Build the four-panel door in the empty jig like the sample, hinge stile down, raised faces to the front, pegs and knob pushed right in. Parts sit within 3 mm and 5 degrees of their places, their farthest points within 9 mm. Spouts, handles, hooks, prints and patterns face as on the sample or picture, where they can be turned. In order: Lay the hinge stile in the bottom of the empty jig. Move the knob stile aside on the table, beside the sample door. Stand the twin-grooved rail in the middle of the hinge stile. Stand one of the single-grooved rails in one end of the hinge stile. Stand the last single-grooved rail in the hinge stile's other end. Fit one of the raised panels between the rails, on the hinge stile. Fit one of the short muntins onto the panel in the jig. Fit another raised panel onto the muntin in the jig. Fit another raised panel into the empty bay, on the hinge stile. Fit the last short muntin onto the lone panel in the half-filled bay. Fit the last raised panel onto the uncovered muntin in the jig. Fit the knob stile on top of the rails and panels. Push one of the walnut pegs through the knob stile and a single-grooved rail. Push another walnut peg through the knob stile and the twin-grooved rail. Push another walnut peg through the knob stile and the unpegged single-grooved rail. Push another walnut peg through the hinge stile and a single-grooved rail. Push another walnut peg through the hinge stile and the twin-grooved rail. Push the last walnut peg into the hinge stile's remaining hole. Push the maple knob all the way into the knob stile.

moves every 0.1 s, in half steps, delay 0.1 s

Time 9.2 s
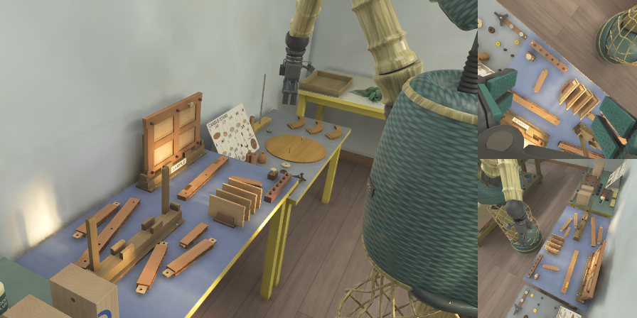C528 R563638646500600499491499400112e570493563

hold
B501500495
R500500498 B502500483
B504500467
R506500502 B505500452
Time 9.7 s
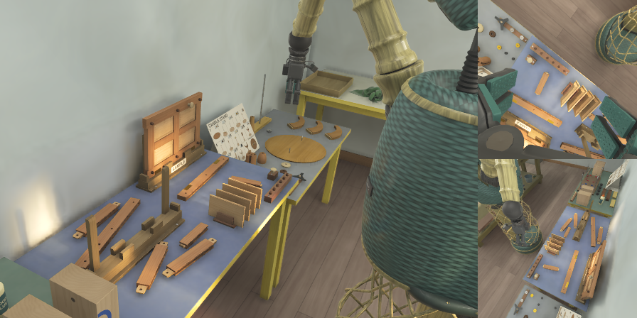C528 R568638648501600499487500401112e572493564

B507500441
B508500435
R502498500 B508499433
B507500436
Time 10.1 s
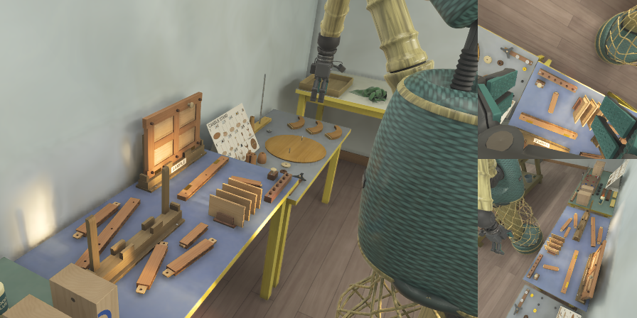C528 R599638660500600499470499405112e586493576

B506500445
B505500456
R496498496 B503500471
B501500488
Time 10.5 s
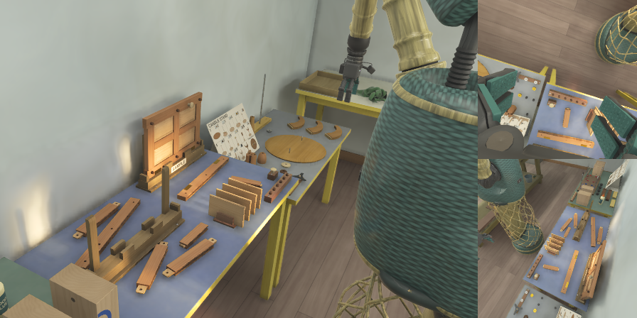C528 R627638665500600499455499411112e602493585

R492498498
hold
R498500498
hold
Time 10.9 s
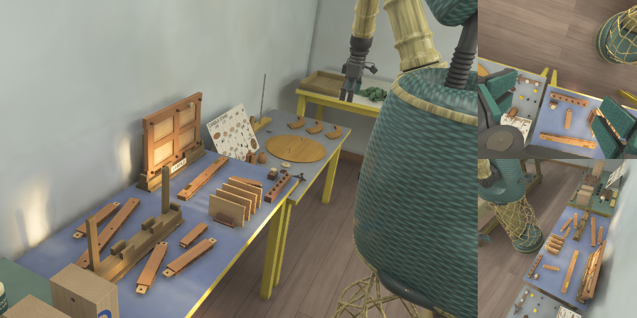C528 R628637665500600499454499411112e604493585

hold
hold
hold
R500502498
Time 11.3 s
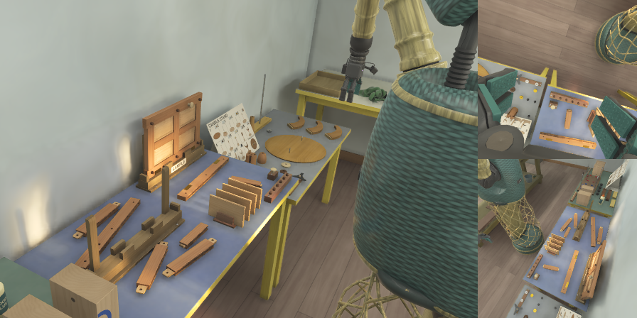C528 R628638665500600499454499411112e604493585

R500508500e500508500
R500516500e500518500
R500524498e500526498
R500532498e500534498
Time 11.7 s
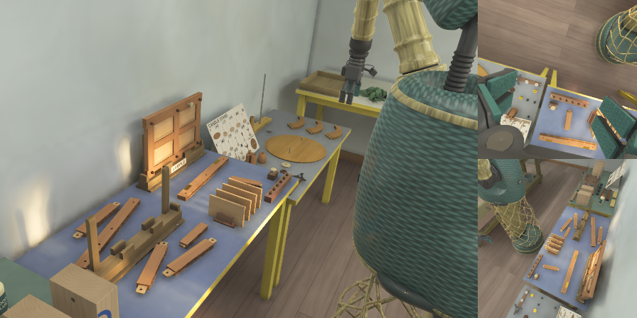C528 R628640665500600499454499411112e604495586

R500540498e500540500
R500548500e500544506
R500550500e502544508
R500546500e502542504
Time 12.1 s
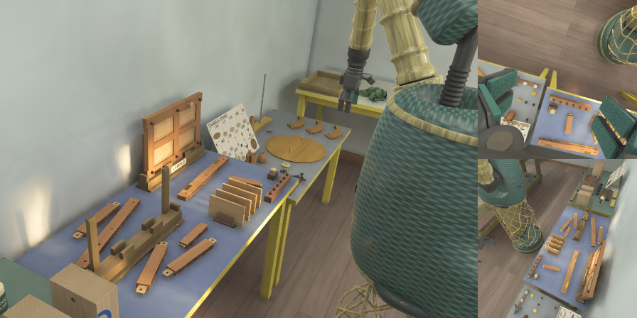C528 R628650665500600499454499411112e604503586

R500540498e500540500
R498538498e500540500
R498536498e500540498
R500538500e500540498
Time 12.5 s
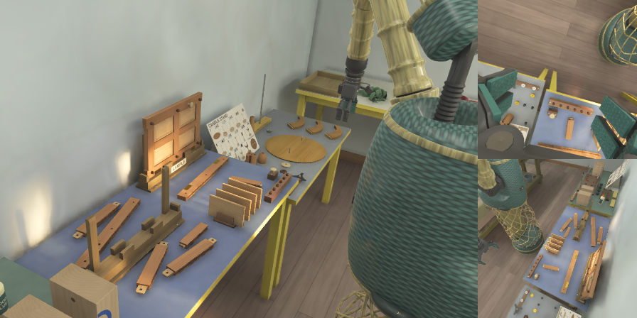C528 R628659665500600499454499411112e604513587

R500542500e500542500
R500540498e500542500
R500540498e500540500
R500538498e500540500
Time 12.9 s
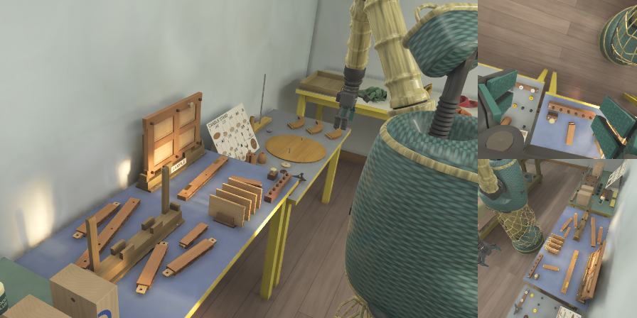C528 R628668665500600499454499411112e604522587

R500538498e500540498
R500540500e500542500
R500538500e500540498
R500540498e500540500
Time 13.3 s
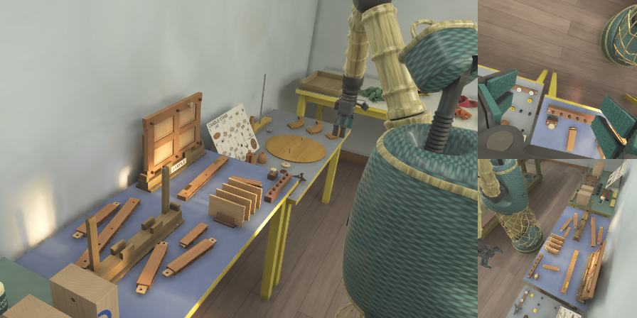C528 R628677665500600499454499411112e604531587

R500538498e500540498
R500542498e500542500
R500542500e500542500
R500542500e500542502
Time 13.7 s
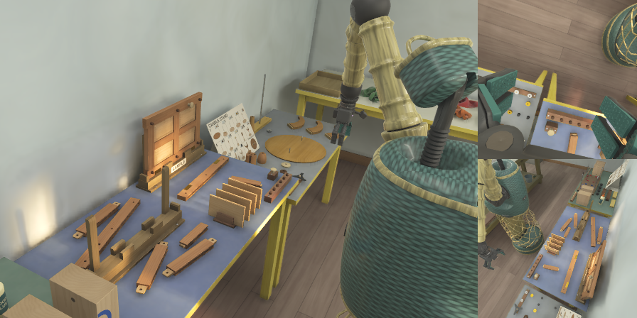C528 R628687665500600499454499411112e604540587

R500538500e500540500
R500536498e500540498
R500538498e500540498
R500540498e500542500
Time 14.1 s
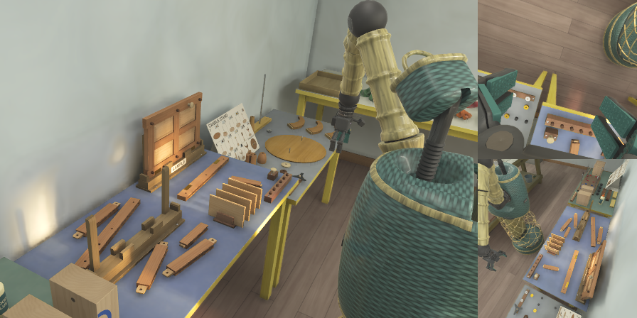C528 R628695665500600499454499411112e604549587

R498540500e500540500
R498534500e500538496
R500526498e498536492
R500516498e498524494
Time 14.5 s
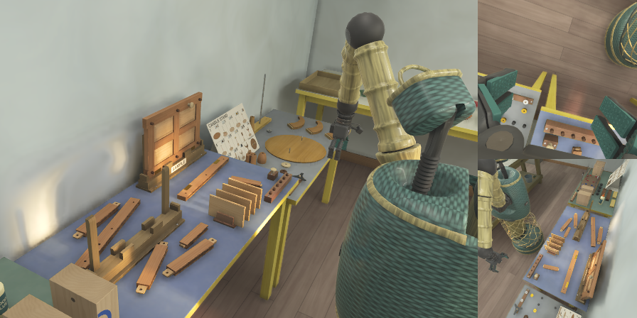C528 R628704665500600499454499411112e604557586

Re500510498
R500502500
hold
hold
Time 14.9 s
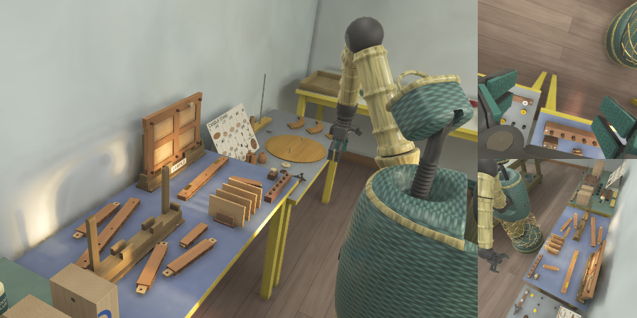C528 R628705665500600499454499411112e604561585

hold
R498492498500498500460
R492482498500494500460
R472468500500486500460
R448460501500480500465
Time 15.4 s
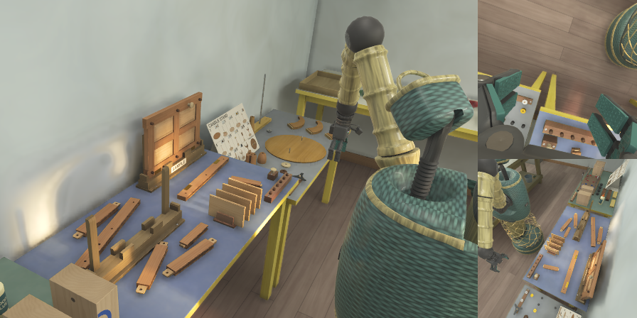C528 R627703665500600499456499410094e604560584

R424464504500474500500e474496465
R408476505500472500500e468502472
R398488503500470500500e471504482
R396492504500470500500e473506487
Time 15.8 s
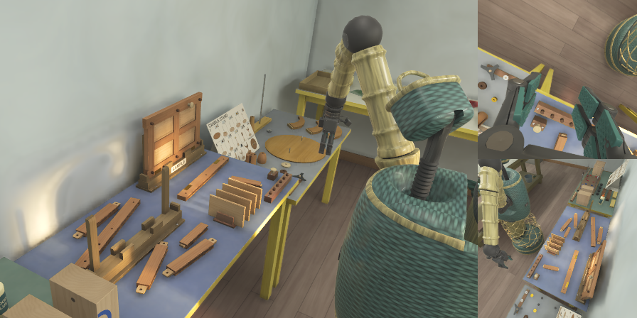C528 R612696666500600499473499404059e599559577

R398498503500470502500e476508493
R398504503500470502500e476512499
R398506505500470502500e474514503
R398508505500468502500e474516505
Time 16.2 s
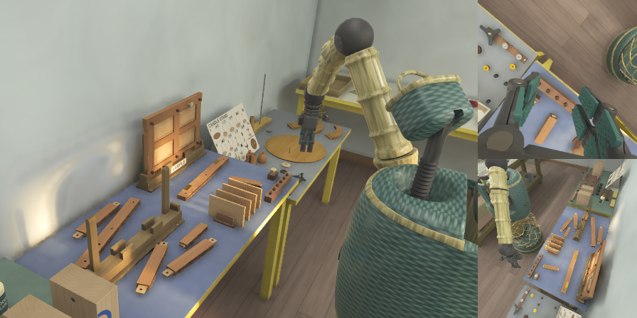C528 R589696667501600499496499400059e592561575

R398510503500468502500
R398512503500470502500
R400514505500470502500
R400518505500470500500e465526514
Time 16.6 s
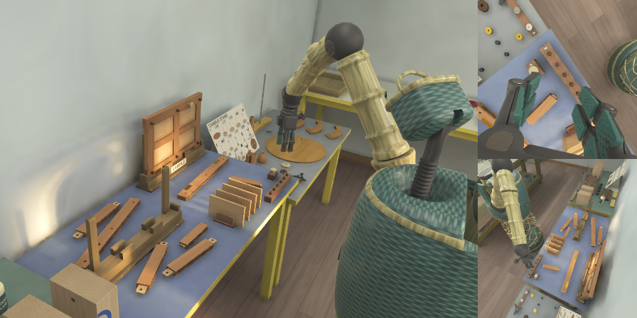C528 R567698668501600499520499402059e586565576

R400518503500470502500e461530512
R398520503500470502500e467532516
R400522505502470502500e469534520
R402522505502470502500e467534522
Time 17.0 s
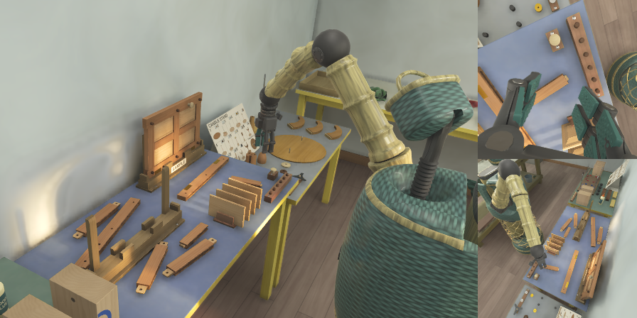C528 R545702669501600499542498409059e578572579

R402524503500470502500e465538522
R402528503500470502500
R404530505500470502500
R404532505500470502500
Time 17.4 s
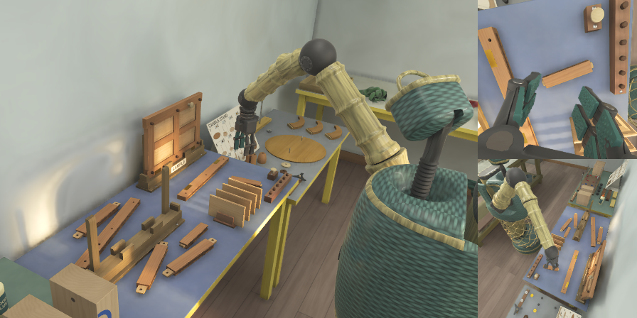C528 R523708670501600499562499421059e570581584

R406536505500470502500e459556522
R406540505502470502500e457560522
R410546505502470502500e461564526
R416550505500470502500
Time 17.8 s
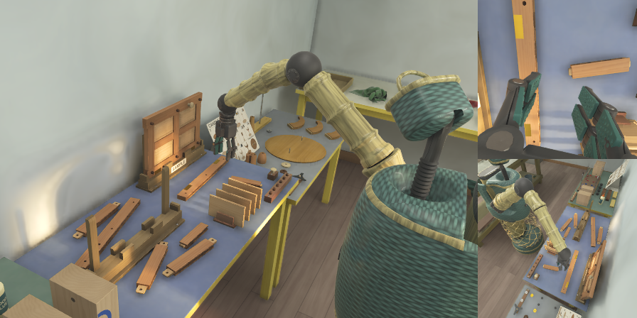C528 R502715671501600499578499438059e561593589

R432556504500474502500
R450556503500478502500
R472540502500484502500
R490522501502492502500
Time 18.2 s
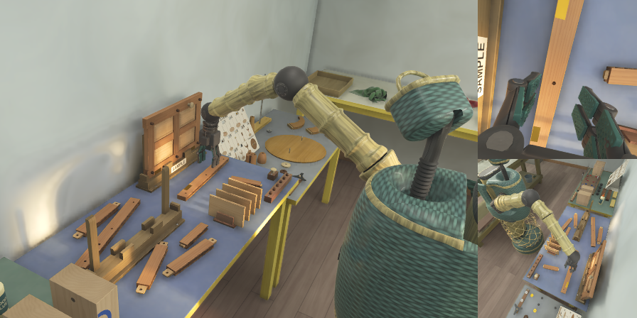C528 R487727672501600499589499455059e554607595

R500508500
hold
R500498500500500500500
hold
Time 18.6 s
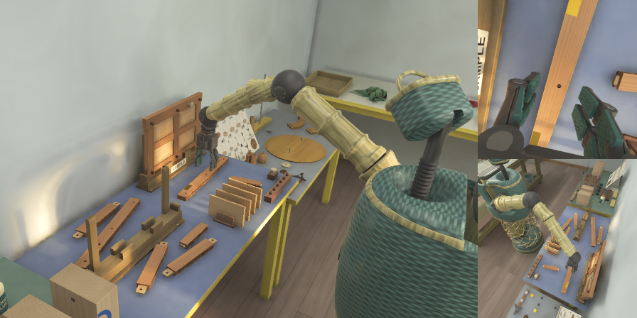C528 R485730672500600500591500458059e553609596

hold
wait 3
R502498500
hold
hold
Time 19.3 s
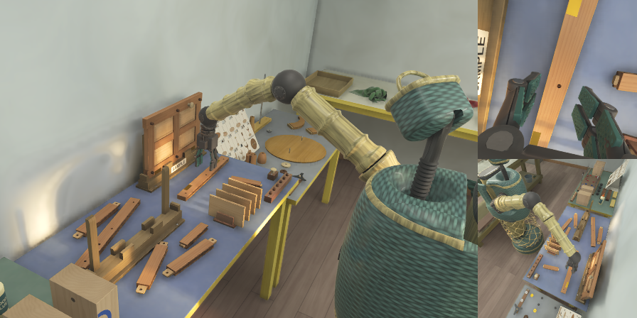C528 R485730672501600499591499458059e553609596

hold
R500508498
R498518498
R498536500
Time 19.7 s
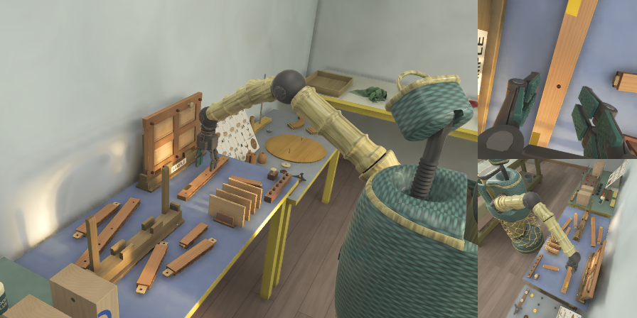C528 R485732672500600500591499458059e553609596

R498550500500498500500e486530509
R500550500e486530507
R500538500e490524507
R500522498
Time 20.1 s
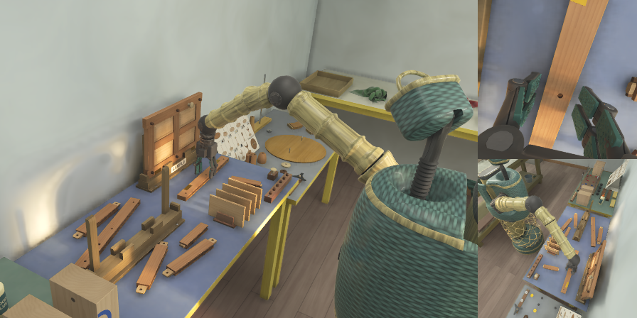C528 R485741672501600499591499459059e551615598

R500512498
hold
hold
hold
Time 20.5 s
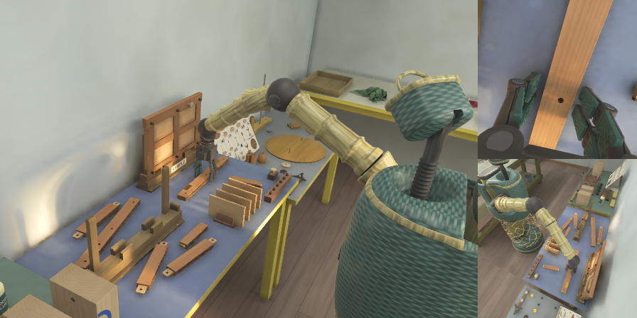C528 R485744672501600499591499459059e550617598

R500498500500500500468
R500500500
hold
hold
hold
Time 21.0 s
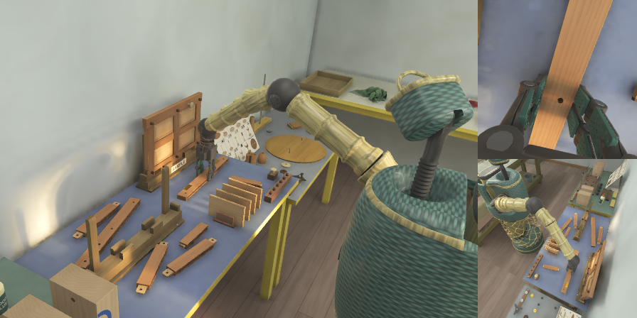C528 R485744672501600499591499459041e550617599

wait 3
R500494498
R500486498
R502468498500504502500
R504452496500508504500
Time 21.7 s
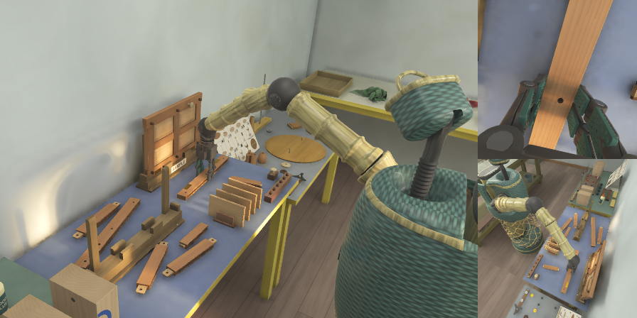C528 R485742672500600499591499459041e550617598

R510434493502518508500
R513424489507528512500e520430465
R515420485507532514500e524424457
R513420479505532516500e526426457
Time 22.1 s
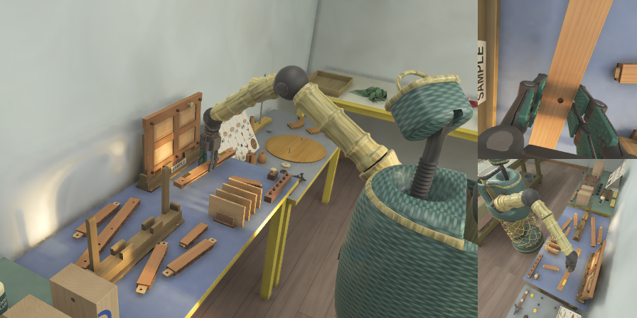C528 R487728670493600503583507444041e555605594

R511422479503532516500
R511424477503532516500
R509426473501534518500
R508426470501534518500
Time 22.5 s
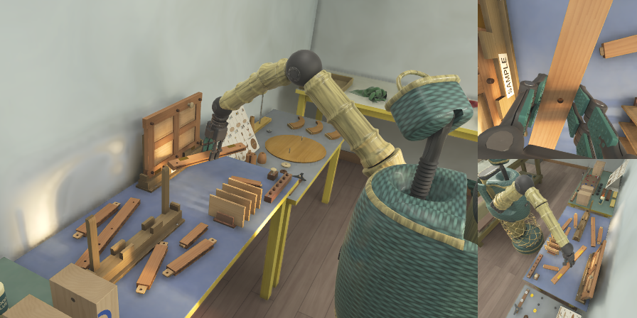C528 R490712666482598509564518426041e561589584

R508426466499532518500e529442444
R506428462499530518500
R504432458499532518500
R502434454497532520500
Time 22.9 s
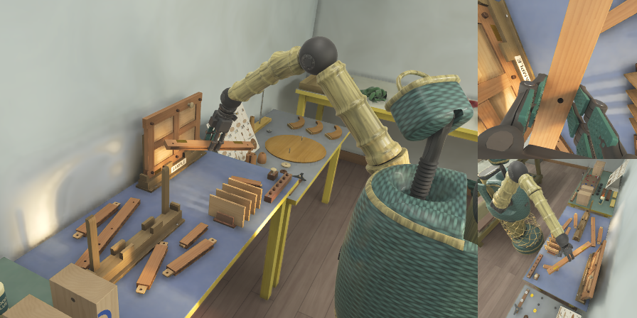C528 R491696658471595515540526412041e568576573

R499438450495530520500
R497440446495530520500
R495446442495530520500e529462436
R491450436493528522500e529466436
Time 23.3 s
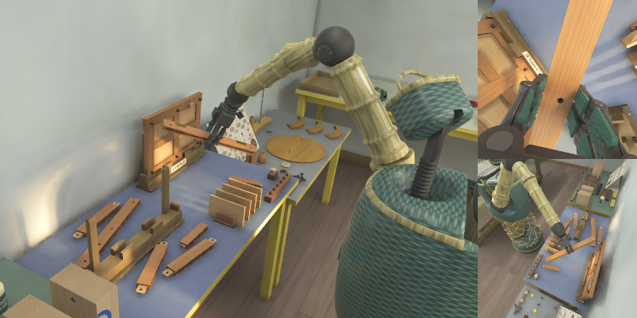C528 R491683647461590520513528405041e576565560

R488454435491528523500e531468440
R488460433491528523500
R486466431491528523500
R484470429491528523500
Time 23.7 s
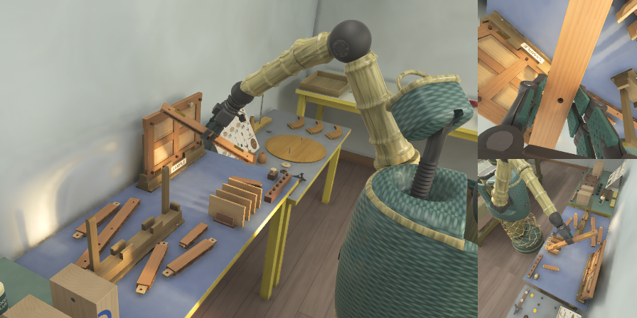C528 R488674633451583525487522403041e583558547

R480474427489526523500
R478480425487524525500
R478486425487524527500
R478490427487524527500
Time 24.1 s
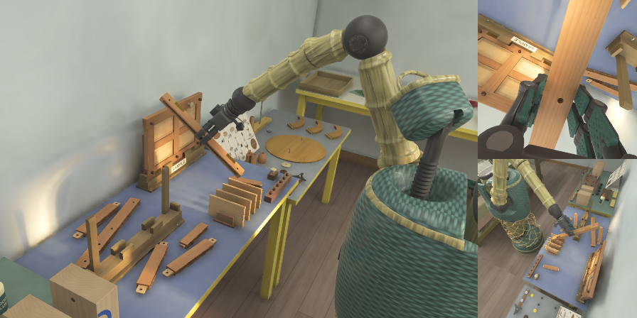C528 R484669617442575530465510407041e590553539

R478496425485524525500
R476502425485522525500e558498619
R474504425485520527500e550516648
R472504429483520527500e528530639
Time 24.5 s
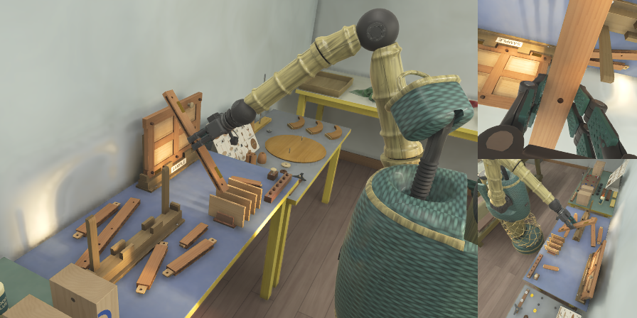C528 R479669600434566535447493415041e602550555

R472508427483520527500e502538612
R470512428484518529500e478540583
R470518428484516529500e464542566
R470520431482516529500
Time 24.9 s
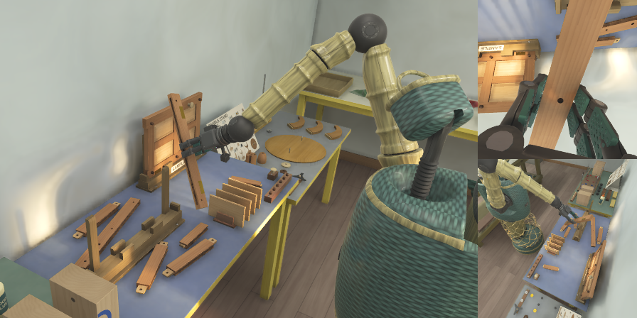C528 R473671584427556538439470427041e603557578

R470524431482516529500
R470526431482516529500
R468530432480514529500
R468534436480512529500
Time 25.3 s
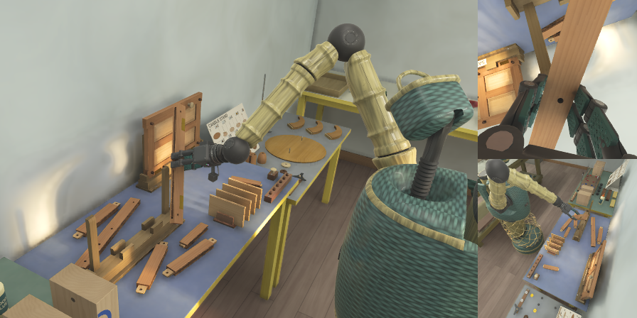C528 R466677570421545541439447441041e591567586

R471536439482512529500
R471538439482512529500
R469542440480510529500
R469546444480508531500
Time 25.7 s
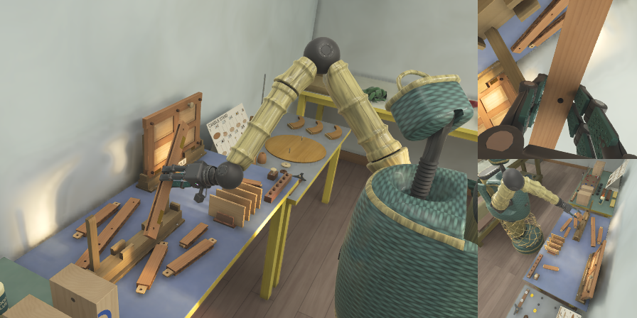C528 R459685556416533544448427457041e574579587

R469548450480508531500
R469550450480508529500
R469554452480506529500
R472558457480506531500
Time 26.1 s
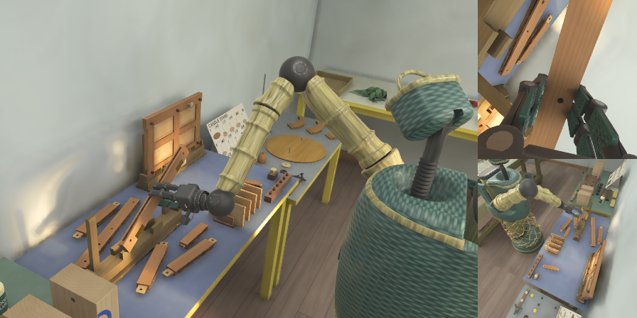C528 R452695545413521545464411473041e557595585

R472562465478504531500
R472566471478502531500
R475568481480502531500
R477570489482502529500
